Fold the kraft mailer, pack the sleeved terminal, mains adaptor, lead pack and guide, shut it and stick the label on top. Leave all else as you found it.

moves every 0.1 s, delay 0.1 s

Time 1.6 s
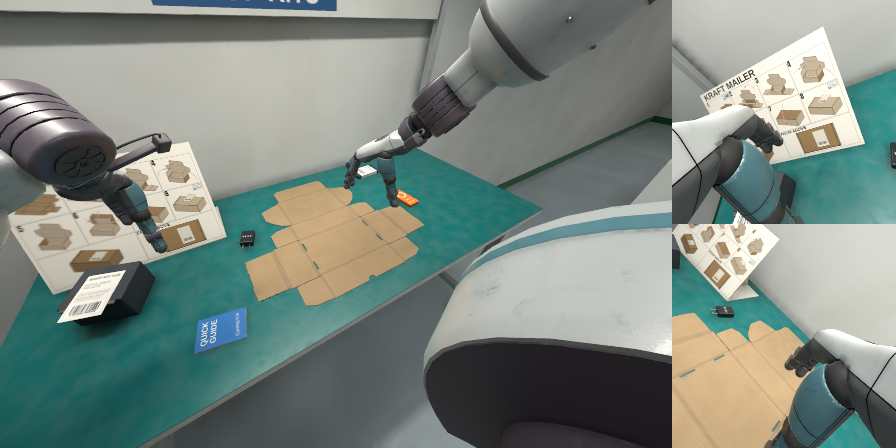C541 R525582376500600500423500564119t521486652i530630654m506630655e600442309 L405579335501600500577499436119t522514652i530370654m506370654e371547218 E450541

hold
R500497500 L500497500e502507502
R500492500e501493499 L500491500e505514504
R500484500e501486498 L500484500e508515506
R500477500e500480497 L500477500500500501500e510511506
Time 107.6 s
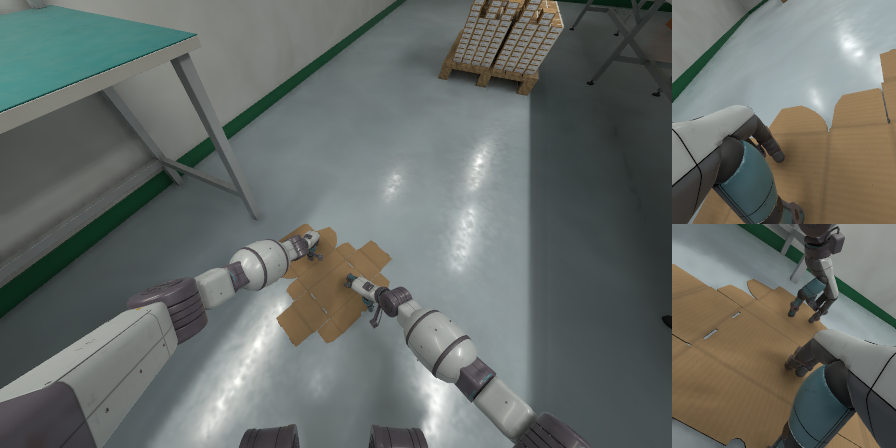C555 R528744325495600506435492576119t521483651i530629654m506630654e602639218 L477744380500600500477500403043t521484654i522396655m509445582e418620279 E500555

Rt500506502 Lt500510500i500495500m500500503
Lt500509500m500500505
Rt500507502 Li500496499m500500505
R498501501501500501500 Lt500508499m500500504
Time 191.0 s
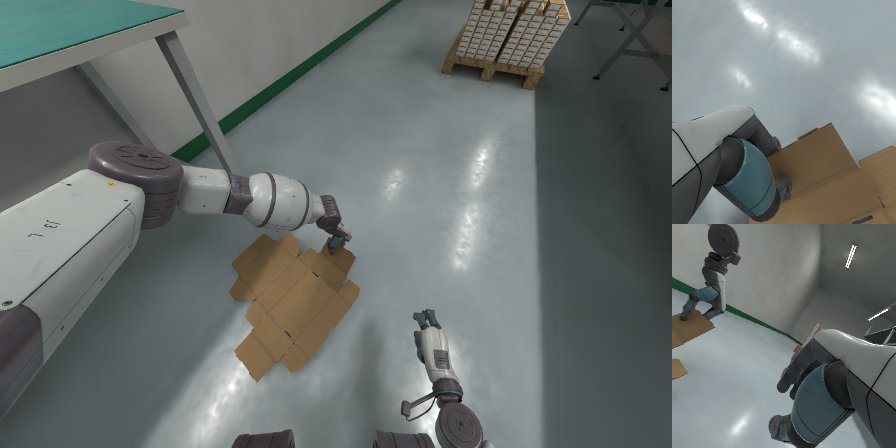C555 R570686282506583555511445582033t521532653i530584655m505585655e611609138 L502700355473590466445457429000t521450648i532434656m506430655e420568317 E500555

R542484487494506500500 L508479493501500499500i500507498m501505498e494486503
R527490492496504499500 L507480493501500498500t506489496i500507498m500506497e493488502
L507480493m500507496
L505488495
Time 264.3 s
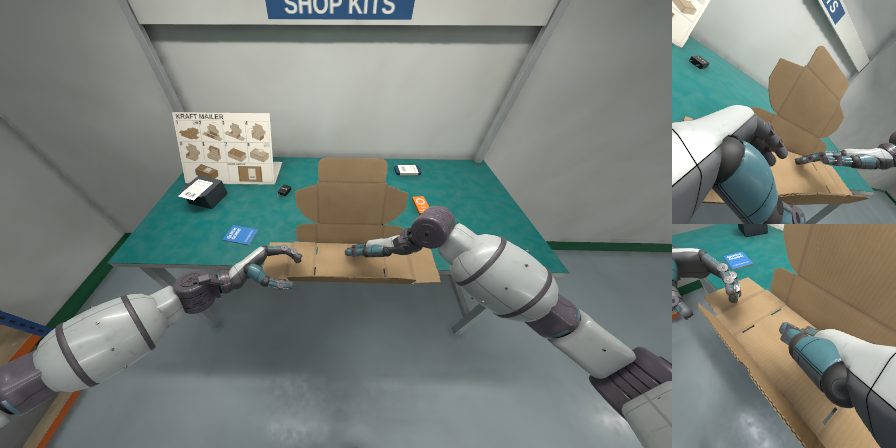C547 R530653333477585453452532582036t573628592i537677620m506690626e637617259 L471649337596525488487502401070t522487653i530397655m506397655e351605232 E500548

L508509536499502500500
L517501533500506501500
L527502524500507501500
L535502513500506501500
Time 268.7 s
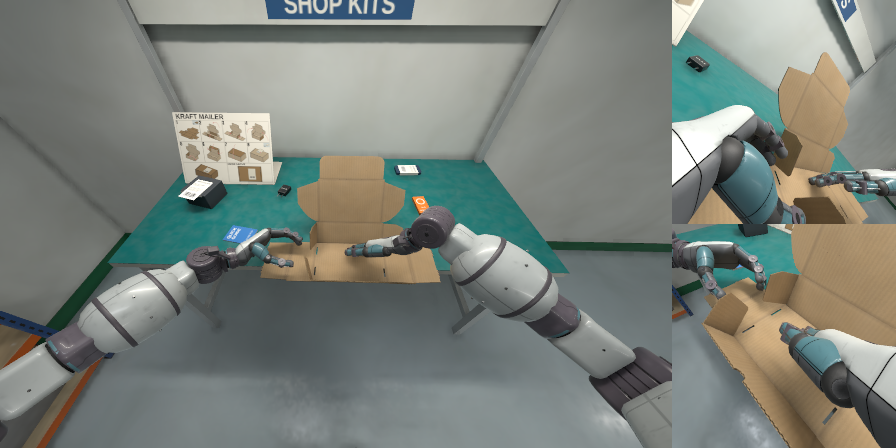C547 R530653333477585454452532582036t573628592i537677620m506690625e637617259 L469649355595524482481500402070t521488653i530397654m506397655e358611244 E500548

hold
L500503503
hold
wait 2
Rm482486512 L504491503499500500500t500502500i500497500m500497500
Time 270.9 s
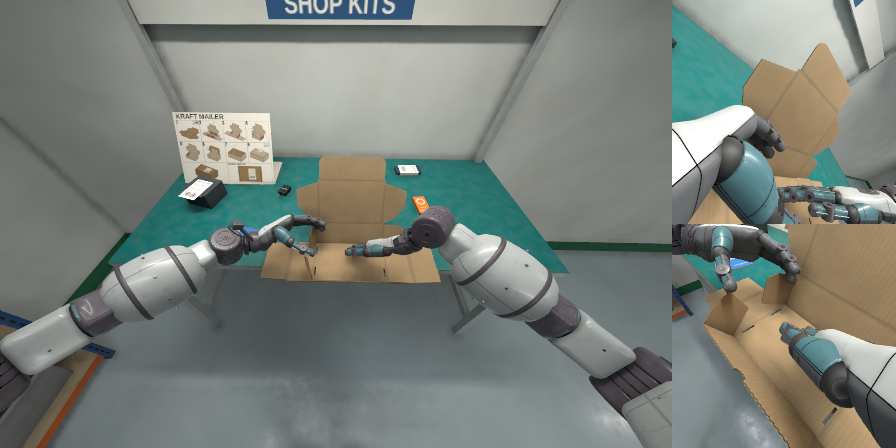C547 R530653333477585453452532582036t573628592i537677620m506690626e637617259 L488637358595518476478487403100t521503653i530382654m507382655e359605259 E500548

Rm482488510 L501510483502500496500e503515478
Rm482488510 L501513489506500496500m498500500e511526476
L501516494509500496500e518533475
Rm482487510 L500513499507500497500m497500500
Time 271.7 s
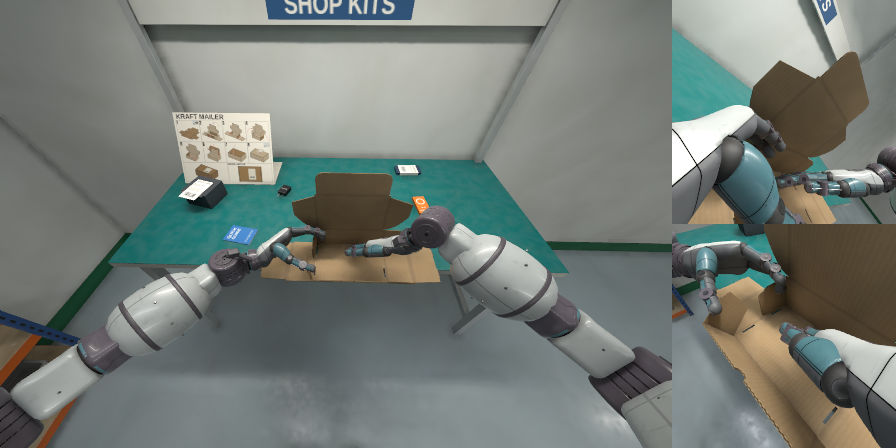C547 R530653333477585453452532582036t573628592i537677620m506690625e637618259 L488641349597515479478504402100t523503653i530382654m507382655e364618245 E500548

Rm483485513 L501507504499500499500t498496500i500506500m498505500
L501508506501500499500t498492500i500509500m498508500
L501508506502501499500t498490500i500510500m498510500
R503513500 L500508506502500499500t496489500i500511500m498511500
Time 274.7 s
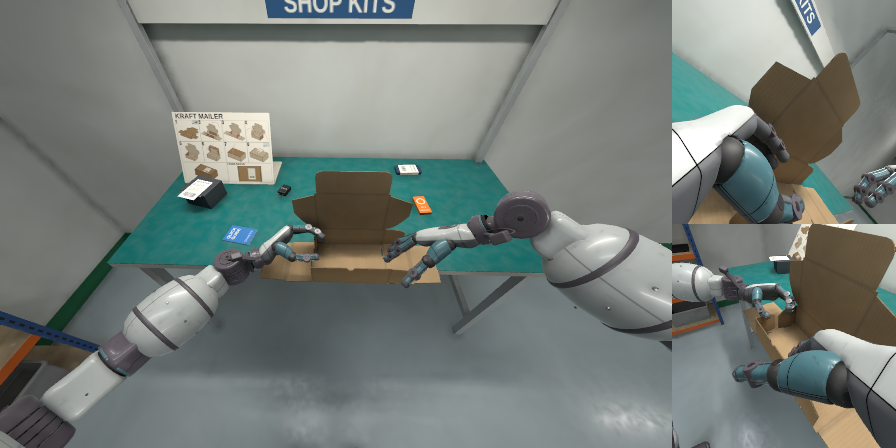C548 R555626319476588459434516573084t581539647i531640649m506646652e660594240 L488642353597514481479516404049t526475653i530405654m508405654e372626242 E500548

Rt476476496
Rt490490497
R501497503499502504500t494504500i500498500m500496500 Lm498499500
R504490508498507509500t495510501i500494500m500493500 Lt495506500i500498500m498498500
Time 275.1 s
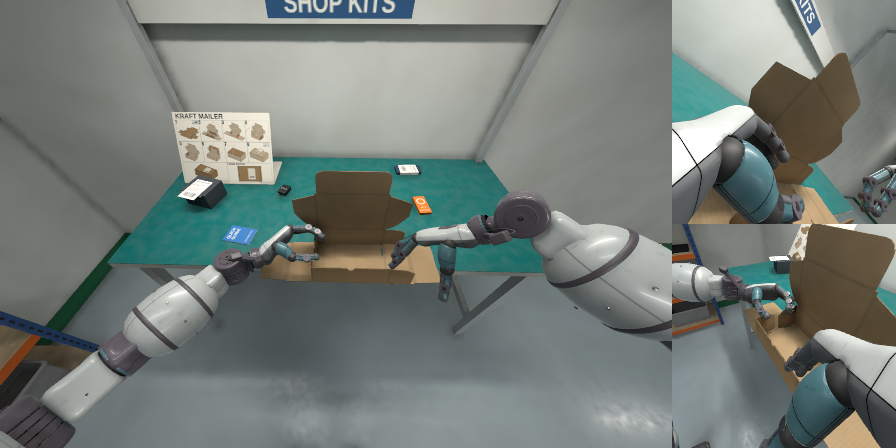C548 R555626319476588459434516573119t526487652i530627654m506631655e660594240 L488642353597514481479516404049t526475653i530405654m508405654e372626242 E500548

R507488511497511513500t497513501i500492500m500490500 Lt495508500i500496500m498496500
R507491511496513515500t499511500i500493499m500489500 Lt495509500
R507497510496513515500t500511500i500493499m500489500 Lt494509501m498497501
R507501509497513515500t500511500i500492500m499489500 Lt493510501
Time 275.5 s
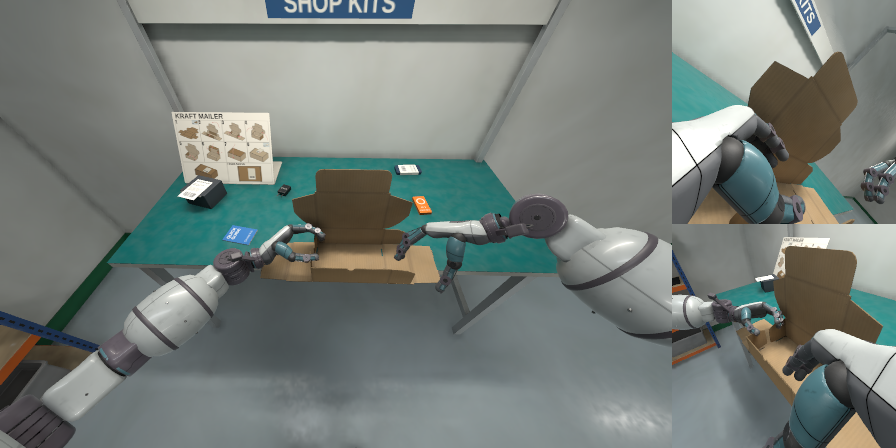C548 R557622323457581460442509581098t522500653i530617655m506620655e662592233 L488642353597514481479516404055t527477653i530402654m508401654e372626243 E500548

R507505508497513515500t500511500i500490500m499489500 Lt491510500
R506509508496512515500t500505500i500489500m500489500 Lt490510499m497500500
R506513507496512515500t500503500i500490500m500490500 L501507500t489509499
R505517507497513514500t500503500i500496500m500495500 Lt488509499m496500500
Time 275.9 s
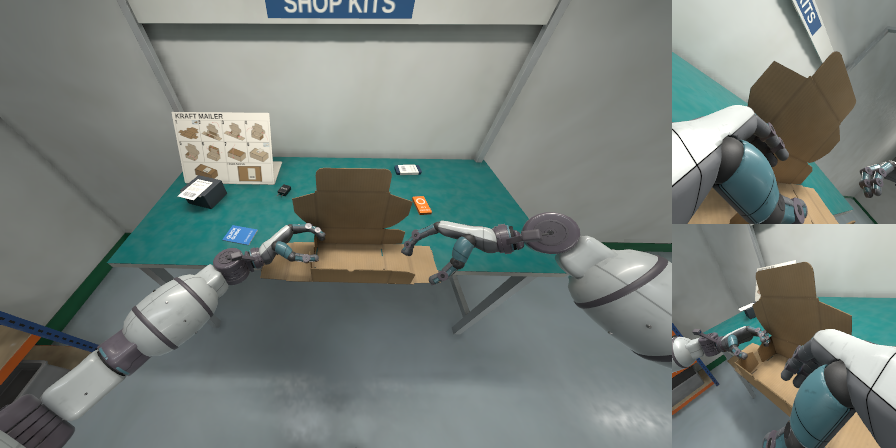C547 R559622326434567466456502590073t522512653i530605655m506606655e662595223 L488642353597514481479516404060t527481653i530401654m508400655e372626243 E500548

R505520506497513514500i500497500m500497500 Lt487509499
R504522506497512515500t500504500 Lt486509499m496500500
R503524506497512515500t500505500i500495500m500497500 Lt486509499
R502526507497513514500t499500500i500499500m500499500 Lt485509499m497501500
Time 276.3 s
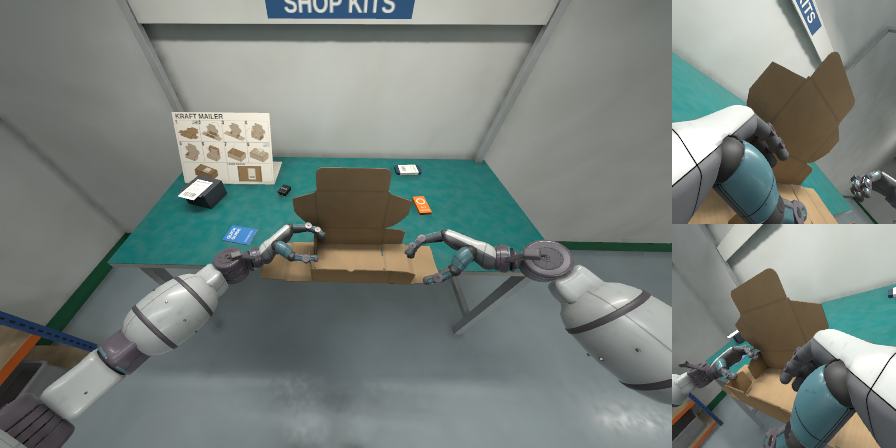C547 R560629329416550477473498596065t522515653i530600655m506600655e655606211 L488641353597515481479516404062t525482653i530401654m506400655e371626243 E500548

R500528507496512514500t499500500
R499530508496512514500t500499500 Lt485508498
R496535512497510511500 Lt484508498
R492544517499506506500
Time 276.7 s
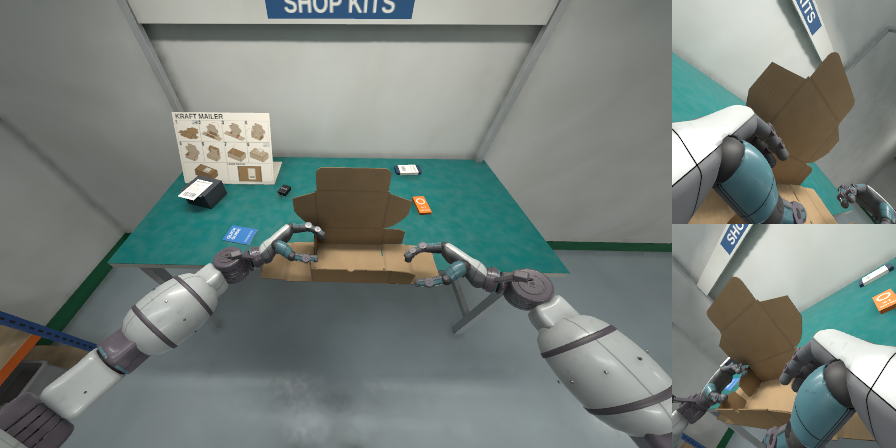C547 R560639332405530492491499600062t521517653i530599655m506599655e642621202 L488641353597515481479515404062t524483654i530401654m505400655e371626243 E500548

R492538526500502502500 Lt484508498
R495520535500499500500 L501510500t484508498m499501499
R492504537500496499500 Lt483509498
R481501530500493499500e497504542 L501510499500500499500
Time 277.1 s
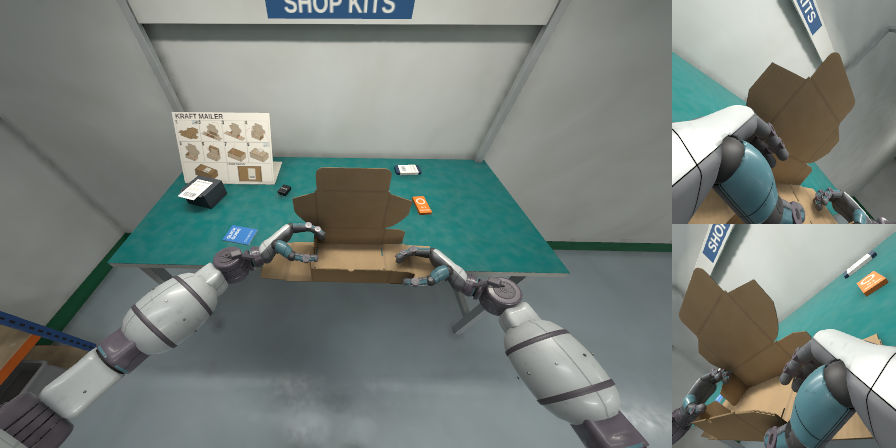C547 R558653342403523495495500600062t521516653i530599655m506599655e630633208 L488641353597515481478515404061t523483653i530401654m505401654e371625244 E500548

R469501520500493499500 Lm499500500
R462500510500494499500t500502500
R465500504 Lt485510498
R473501501t502505500 Lm498500501
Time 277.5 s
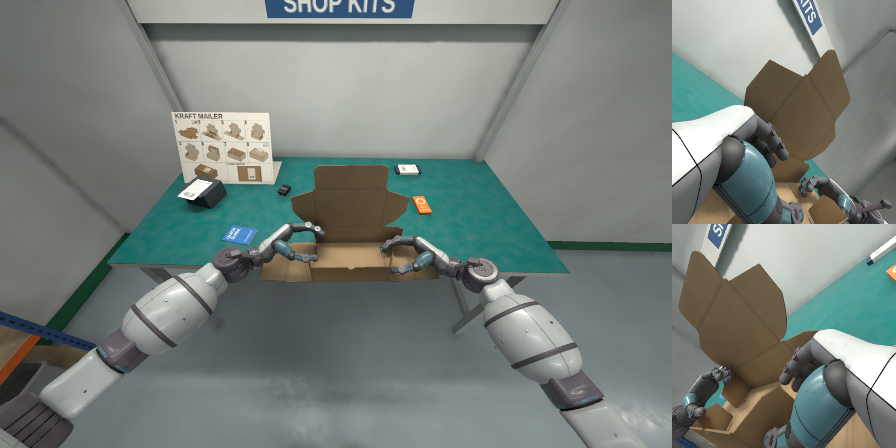C548 R545653351404524484484500599065t520513653i530599655m506599655e627636224 L488641353597515481478515404061t521482653i530401654m506401654e371625244 E500548

R493501500t502504500
R519500500 Lt485511498
R541501502
R552501505500502500500t501499500e514489495 Lt486511498
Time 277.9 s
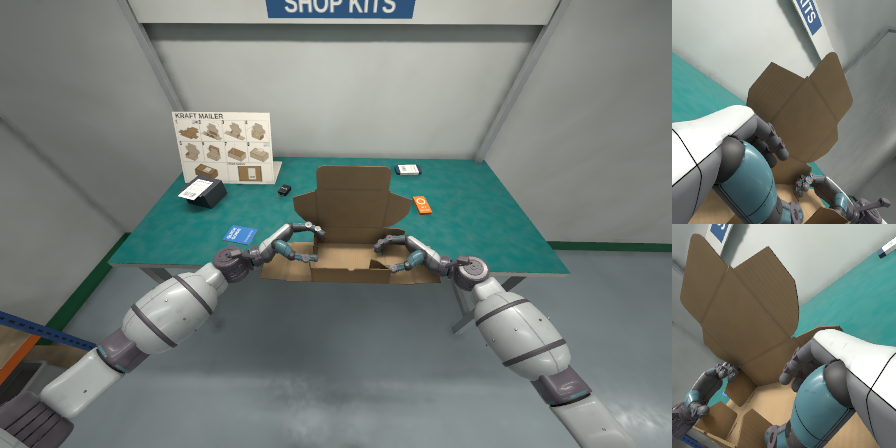C548 R544653351404524485484500599060t521519653i530599655m506599655e627636224 L488641353597514480478515404062t521483653i530401654m506400655e371625244 E500548

R554500509499503500500t500498500
R552500513499503500500
R540501523500503500500
R524501536
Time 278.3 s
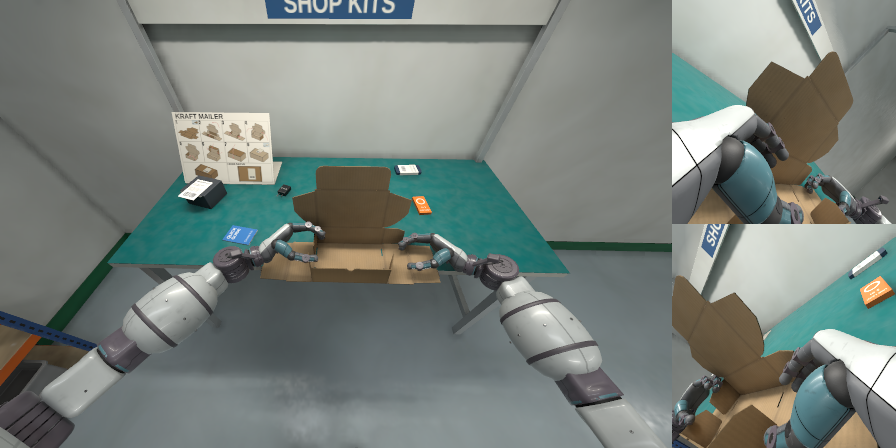C547 R566653354404524488488500599061t522518653i530599655m506599655e632632223 L488641353597515481478515404062t521483653i530401654m506400655e371625244 E500548

R504500542 Lm498501499
R487501537
R476501521e492503519 Lt487511498
R471500501e496503500
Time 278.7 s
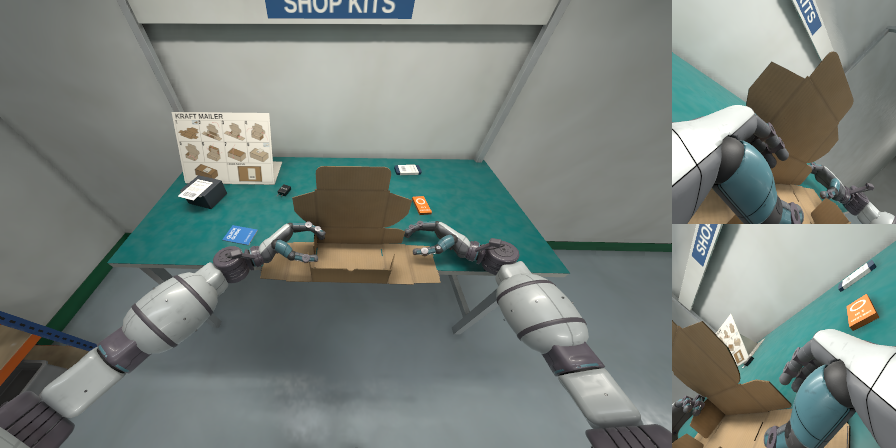C548 R570653368403524489489500599062t522517653i530599655m506599655e628633236 L488641353597515480478515404062t521483653i530401654m506401654e371625244 E500548

R474501482e501503482
R484501469
R487501466
R479500471500501501500 Lm498500501
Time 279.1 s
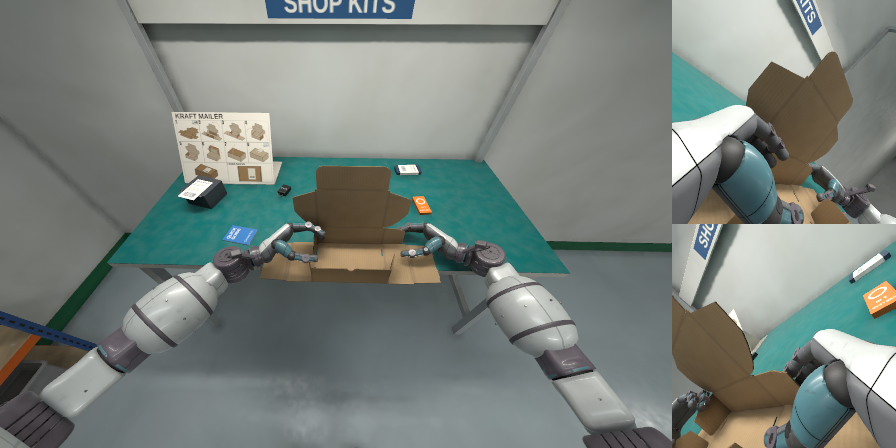C548 R560653363404525490489500599062t522517653i530599655m506599655e628634231 L488641353597514480478515404062t521484653i530401654m506401654e371625244 E500548

R469501478500502501500 Lm498499501
R463502486499502500500 Lt487510498
R462502493499502500500
R462501498
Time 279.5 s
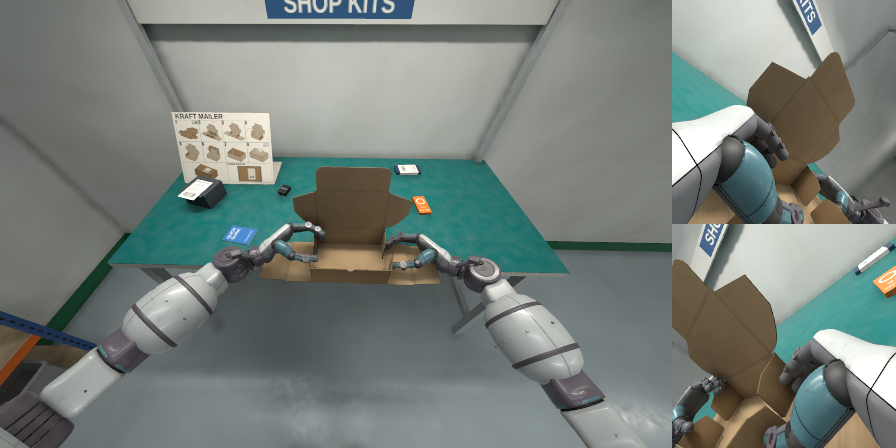C547 R549653354403524493493500600062t522517653i530600655m506599655e628635221 L488641353597515480478515404062t521484653i530401654m506401655e371625244 E500548

R468501500500501500500e494505503
R477500500t500499500e497502503
R487501500e498501502
Re498501501
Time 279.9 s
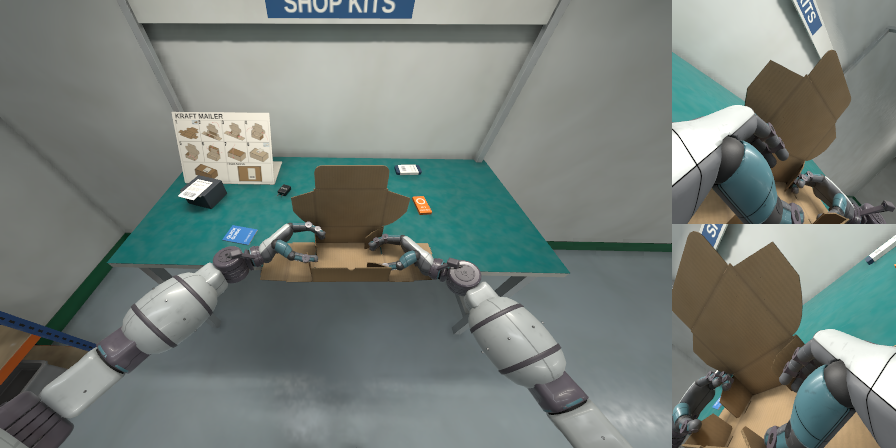C548 R537653353403525495494500600061t522517653i530599655m506599655e625637222 L488641353597514481478515404063t521484653i530401654m506400655e371625244 E500548

R503501501m500501500 Lt487509498m498501499
R514501501
R529501501t499498500
R545501500
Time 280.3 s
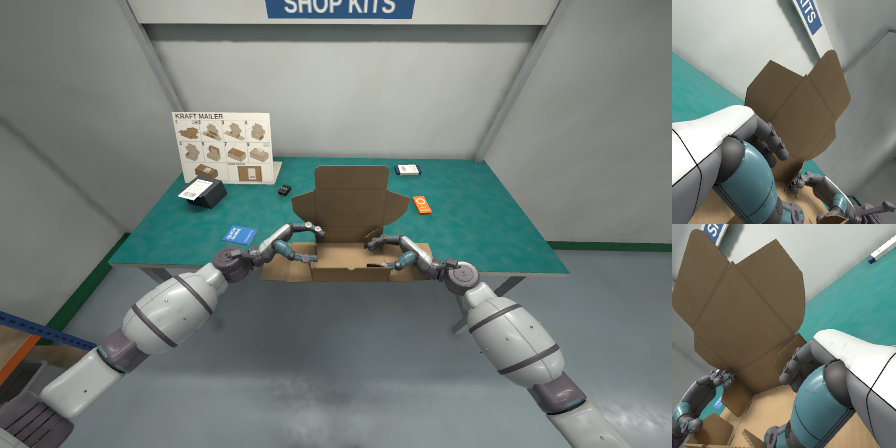C548 R538653353403524495494500600061t522517653i530599655m506599654e626637221 L488641353597514481478515404063t521484653i530401654m506400654e371625244 E500548

R552495499500499500500e517488493 Lt487509498
R551483498500496501500e522483499
R537480499500495501500t500501500
R518489500500497500500
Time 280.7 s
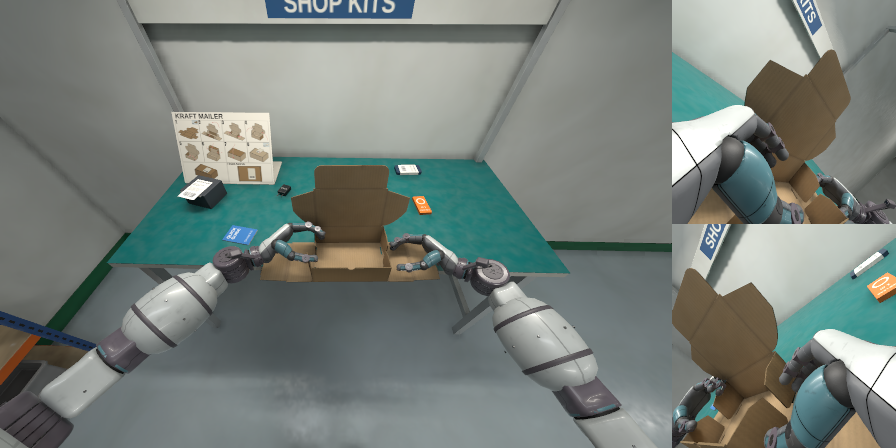C547 R557650351403524493492500600063t521516653i530599655m506599654e632632219 L488641353597515481478515404062t521484653i530401654m506400654e371625244 E500548

hold
R499500501
Lm498501501
hold
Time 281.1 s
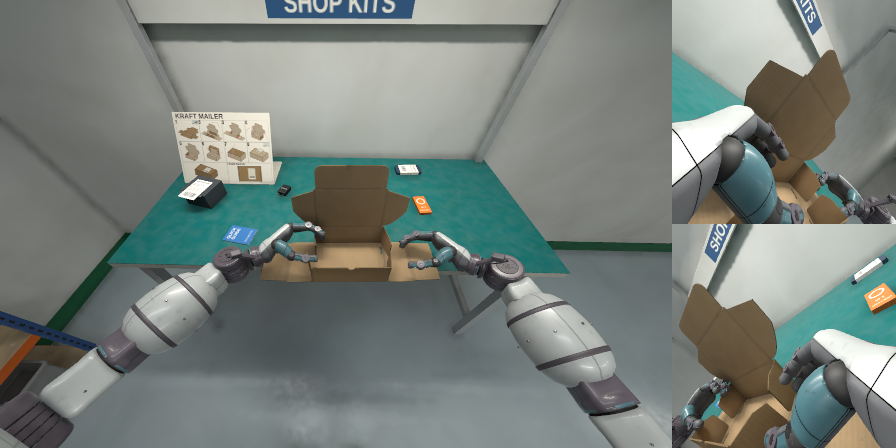C547 R562647351403524490490500599062t521517653i530599655m506599654e635630219 L488641353597515481478515404063t521484653i530401654m506400654e371625244 E500548

hold
R499501502 Lm498502500
hold
hold
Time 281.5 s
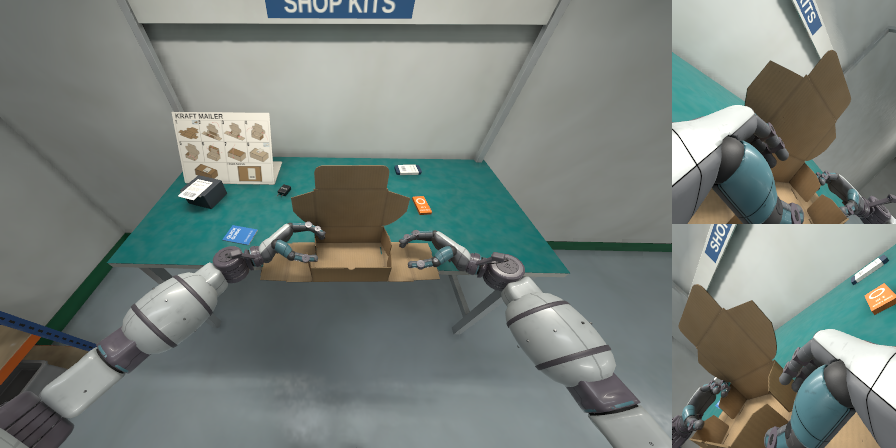C547 R562647351403524490490500599062t521517653i530599655m506599654e635630219 L488641353597515481478515404062t521484653i530401654m506400655e371625244 E500548

hold
R512497499507498498500t500504500i500496500m500496500
R523492498515497496500t501504500i500498500m500499500 Lm498501499
R528491497519497495500t501512499i500492499m500496499
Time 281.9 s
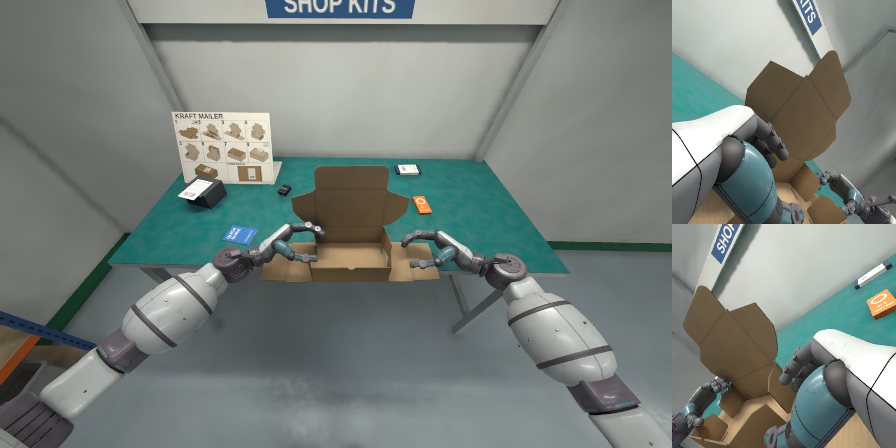C548 R565645351404527490488493599059t521518653i530597655m506598654e634630219 L488641353597515481478515404062t521484653i530401654m506401655e371625244 E500548

R527494496519497494500t500501500i500499500m500498500
R526496495518497495500t500506500i500495500m500497500
R524498494518496495500t500496500i500502500m500500501
R523501493518496495500t500497500 Lm499500500
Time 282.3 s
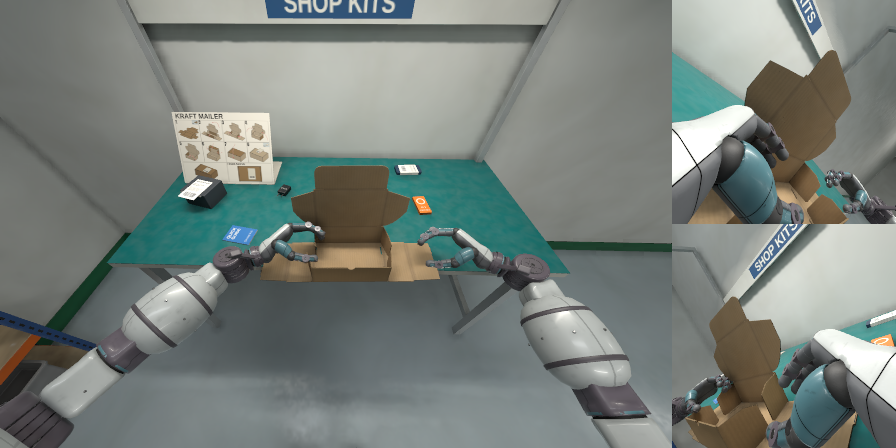C547 R576643348407537495482468593049t522524653i530592655m506595654e631632217 L488641353597515481478515404062t521484653i530401654m506401654e371625244 E500548

R523503493518496495500e494504499
R521505492518496495500e494504499
R520507491518496495500e493505499 Lm498499500
R518509491518497495500e492506499
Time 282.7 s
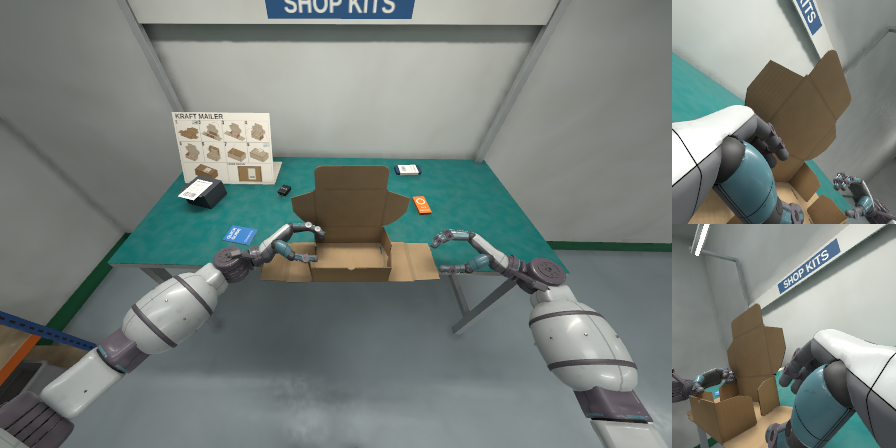C547 R586645345411545502474446580054t521521653i530595654m506596655e628635216 L488641353597515481478515404062t521484653i530401654m506401654e371625244 E500548

R517511491518497495500
R515512491518496494500 Lt487509499
R514513491518496494500
R512514492518496494500 Lm498501501
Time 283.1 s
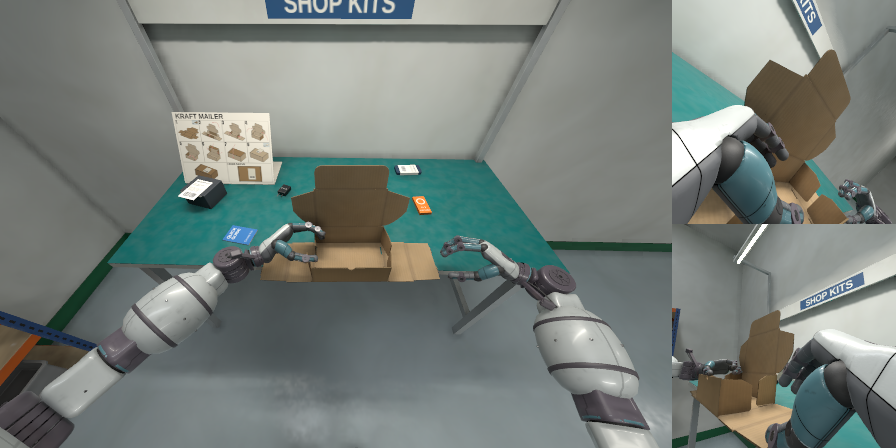C547 R593649341414550511466429562054t521521653i530595654m506596655e625638215 L488641353597515481478515404063t521484653i530401654m506400654e371625244 E500548

R511516492518496495500
R509517493518496495500
R508519494518496494500
R506522495518496494500 Lt487508498
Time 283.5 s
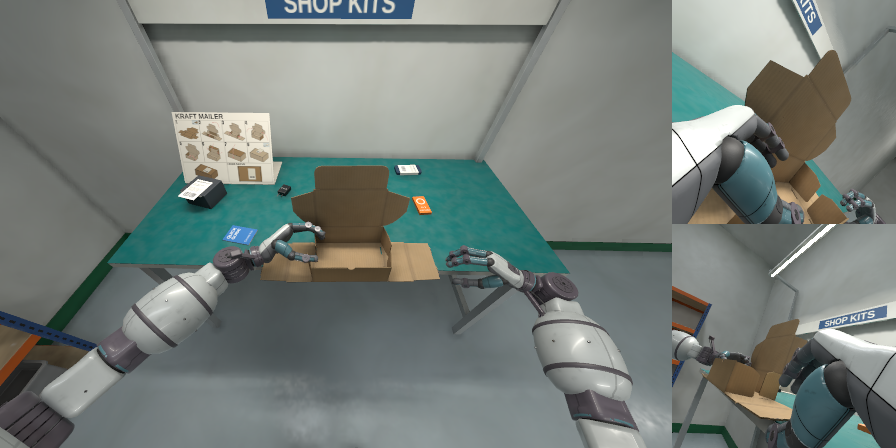C548 R598656337417553521458418539054t521521653i530595654m506596655e621640216 L488641353597515481478515404063t521484654i530401654m506400655e371625244 E500548

R504528495517497495500e494504507
R499540497512498496500e492505508 Lm498501499
R492547498506499497500e489506509
R479537500e485508504
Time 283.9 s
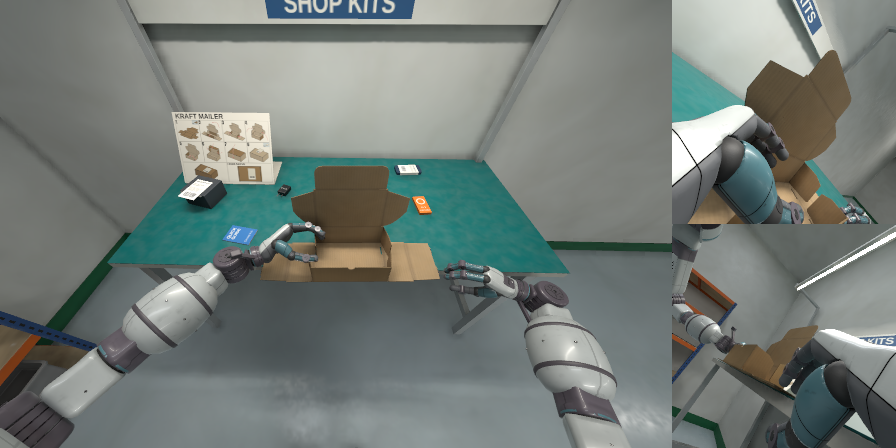C547 R598670335420552529451415519054t521521653i530595654m506596655e617642219 L488641353597515481478515404062t521483653i530401654m506401655e371625244 E500548

R469517501500499499500e485509497
R470494502e491506492 Lt488510498
R475478504
R486464505499498498500
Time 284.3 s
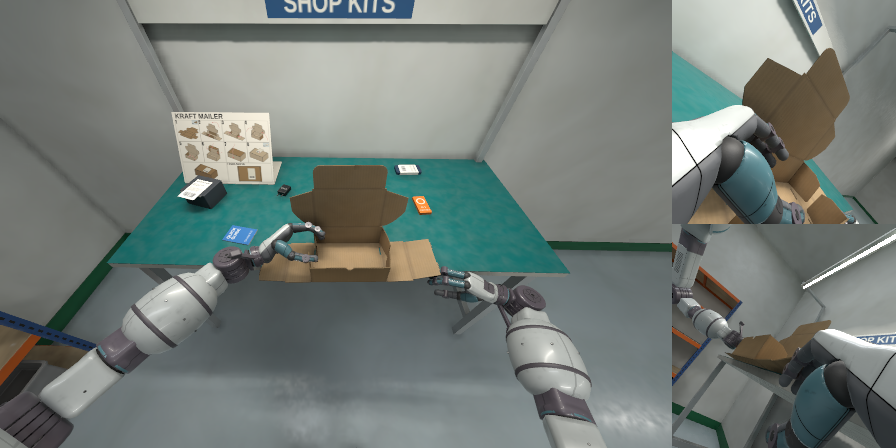C547 R588674336420553529450415518054t521521653i530595654m506595655e611646219 L488641353597515481478515404063t522484653i530401654m505400654e371625244 E500548

R490459505499496498500
R490457509499494498500m500501499 Lt486507498
R486459514499491499500 Lt486506498m499501500
R481462517500489499500 Lt486505498
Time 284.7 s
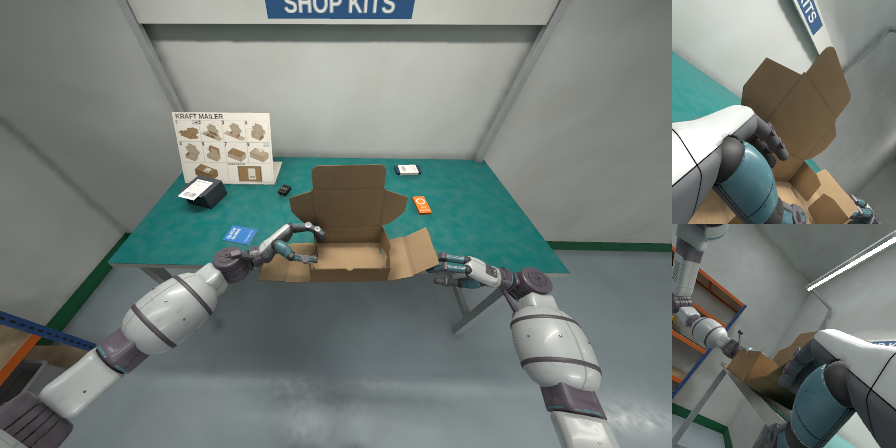C547 R582654339420556521446417514054t521521653i530595654m506595654e616643222 L488641353597514481479515403066t523487653i530401654m505400654e371625244 E500548

R476465518500489499500e509492533 Lt486504498
R472469517499489499500 Lt495498500i500501500m500501500
R468471515499489499500 Lt498494500i500504500m500503500
R462477510500490499500m500501501 Lt498493500
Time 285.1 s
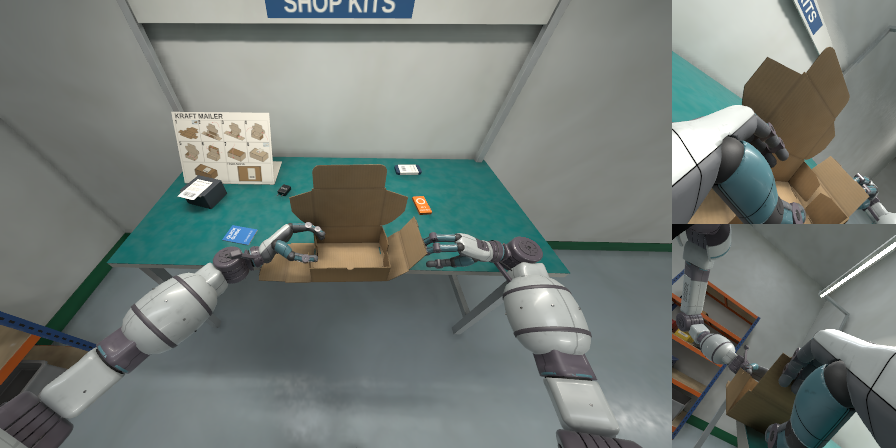C548 R572642344418557509443418507054t521521653i530595654m506595654e618640232 L488641353597515481478515404061t524482653i530401654m507400654e371625243 E500548

R459483506500491499500 Lt497497500i500502500m499502500
R461492503500494497500 Lt496500500i500499500
R464500503500497495500 Lt496502500
R467506503500499493500 Lt495503500i500498500m498500500
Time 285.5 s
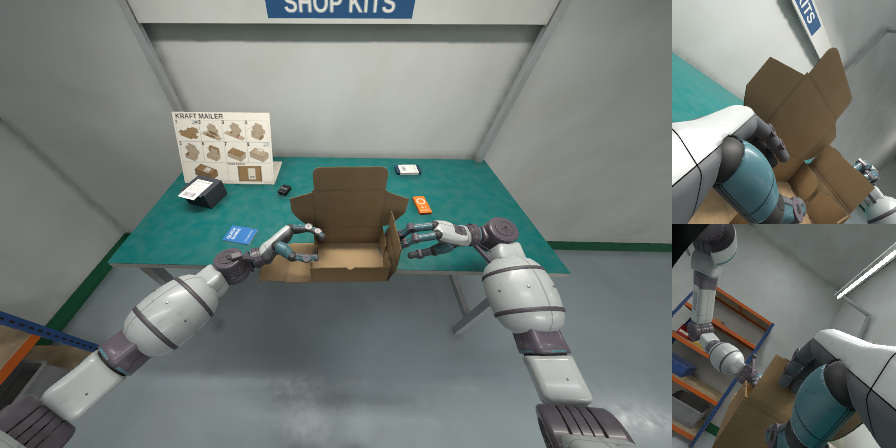C548 R556636346420560500440420500054t521521653i530594654m506596655e615640242 L488642353597514481479516404055t526478653i530404654m508401654e372626243 E500548

R468508504500500491500i500501501
R471508504501500489500 Lt495503500
R474508504501501488500i500502501 Li500499500
R482506504501502485500i500502500 Lt495504500
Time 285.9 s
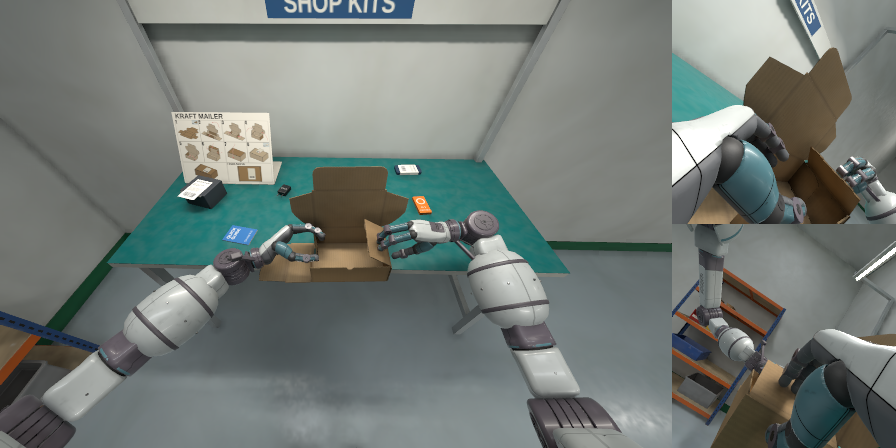C548 R544639348429571500429429499054t521521653i530595655m506595654e613641245 L488642353597514481479516404057t526479653i530402654m508401654e372626243 E500548

R489505504502502482500i500500499
R493505505504503481500 Li500499500
R493506506506503482500
R493507507507504482500t499501500m500499500
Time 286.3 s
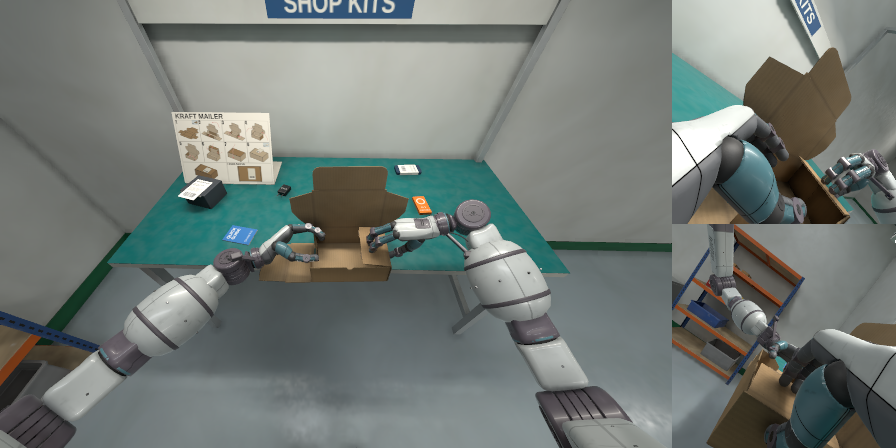C547 R540641350449586505414449500056t522520653i530595654m506596654e617637249 L488642353597514481479516404058t526479653i530402654m507401654e372626243 E500548

R493507508508504483500
R494508509509503483500t499502501
R495509510510502483500t499502500
R495511511511502484500t500505499i500497500m500499499
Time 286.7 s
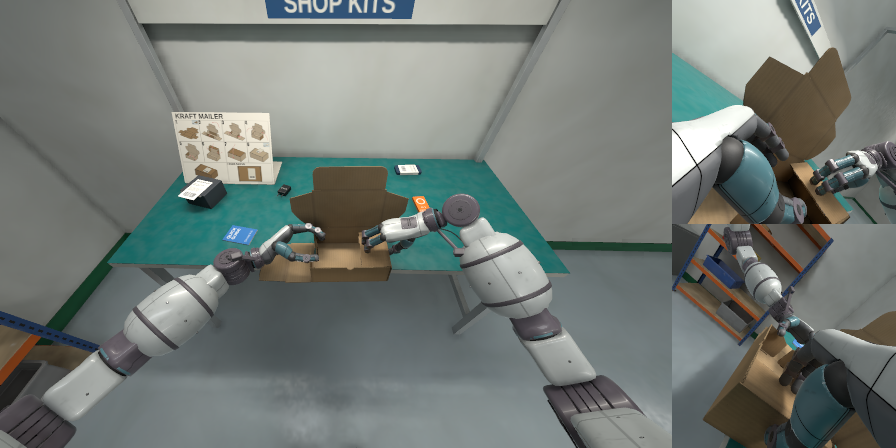C547 R538644353473595518404473499056t522519654i530596654m506595655e621633252 L488642353597514481479516404058t526480653i530401654m507400654e372627243 E500548

R496514512511502485500t500507499i500496500m500498500
R498517514511502486500
R502519516510501487500
R507518516507500490500t499506500i500497500m500498500
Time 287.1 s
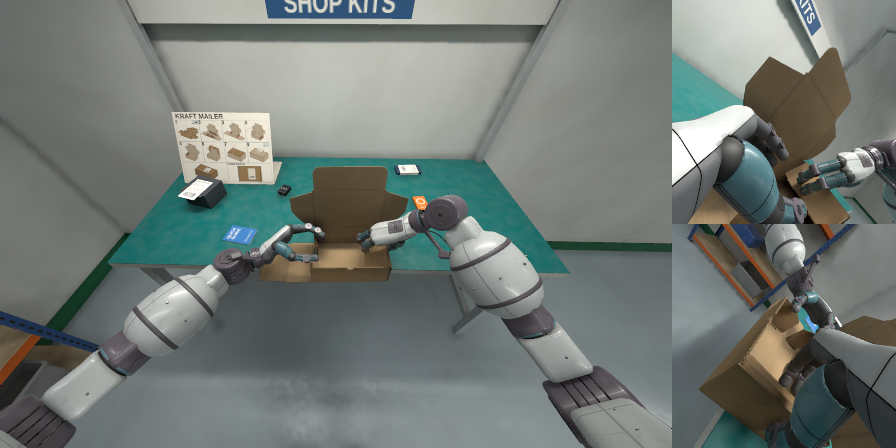C547 R538649359495594533400494500051t522522653i530594654m506593654e622632255 L488642353597514481479516404059t527480653i530401654m507400654e372626243 E500548

R511516515504500493500t499503500
R512515510503500496500
R510514504t500494500i500503500m500503500
R506510501
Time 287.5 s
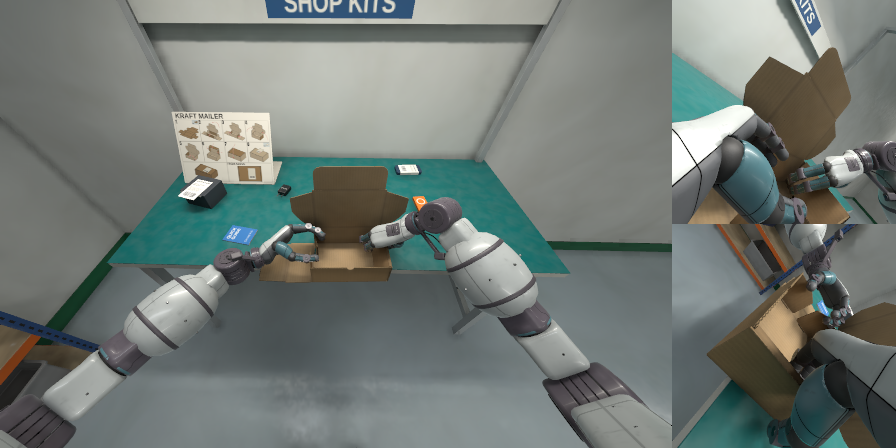C548 R543656364503592539400504499046t522526653i530592654m506592654e622631256 L488642353597514481479516404059t527480653i530401654m507400654e372626243 E500548

R502504500
R499501501i500502501 L500501501500500500500
hold
R498501501
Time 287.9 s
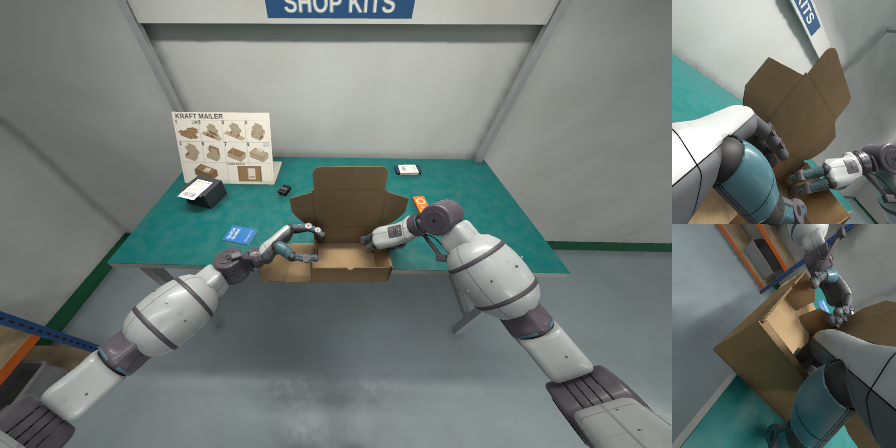C548 R544656364503592539400503500055t522521653i529596655m506595654e623631254 L488641353597515481479517404060t525481653i530401654m506401654e372626242 E500548

hold
Ri501500500
hold
R500502500 L501504500
R500504499500500500500 L501506500499501499500
R501504499 L501508499
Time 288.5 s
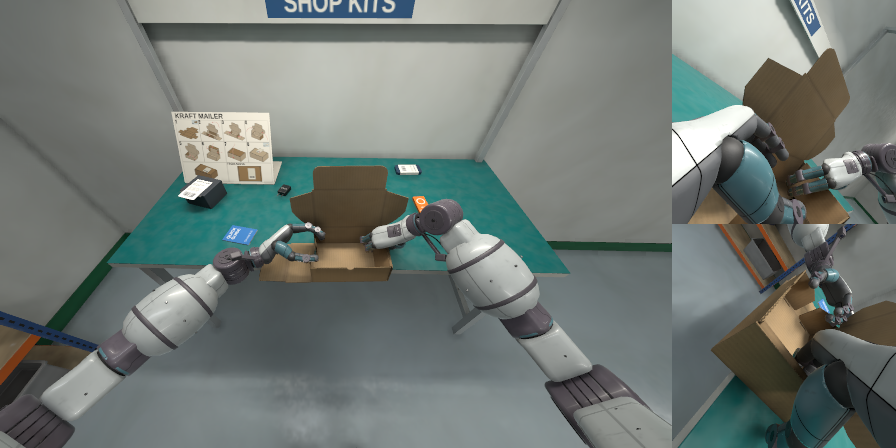C548 R543656364503592539400503500055t522521653i530596655m506595654e623631255 L488641353597515481479516404060t525481653i530401654m506401654e372626242 E500548

hold
Ri501499500 L501507500499500500500
L501506500
hold
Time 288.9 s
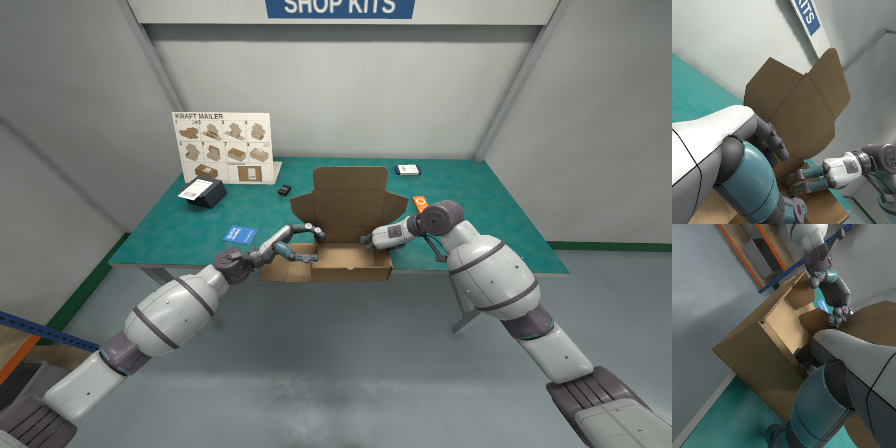C547 R544656364503592539400503500055t522521653i529597655m506595654e623631254 L488642353597514481478516404059t527480653i530401654m507400654e372627243 E500548

R499504500t500503500i501500500m500497500
Rt500506500m500493500 Lt495504500i500499500m499500500
R498505500t500509500m500490500 Lt495505500i500498500m499499500
R497505500500499499500t500501500i501500500m500500499 Li500498500
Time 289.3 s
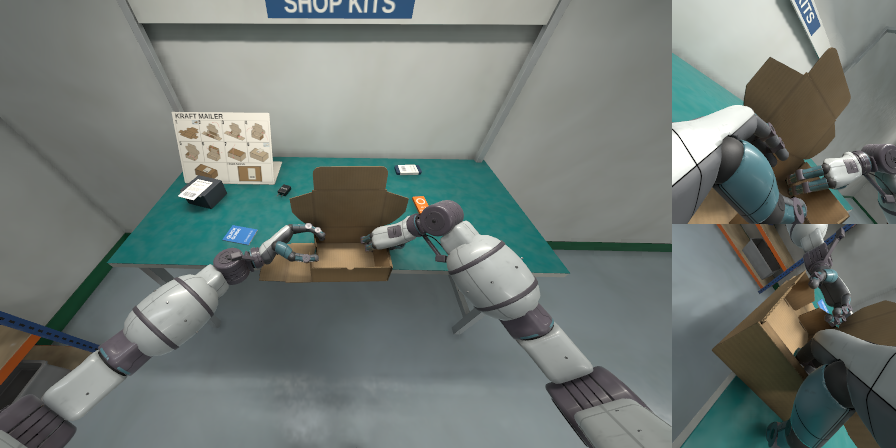C547 R543656364502592539400503500049t522524653i529596654m506591655e623631254 L488642353597514481478516404059t527480653i530401654m507400654e372626243 E500548

R497505500t500503500i500496500m500500499 L500501500t494506500m498499500
R498505501t501511497i500491499m500498498 L496489500t493507499
R498506501500500499500t502522495i500486498m500493498 L489484500497498501500t492508499m498499500
R498506501501500499500t502521494i501485497m500493498 L477488501493493503500t495504499
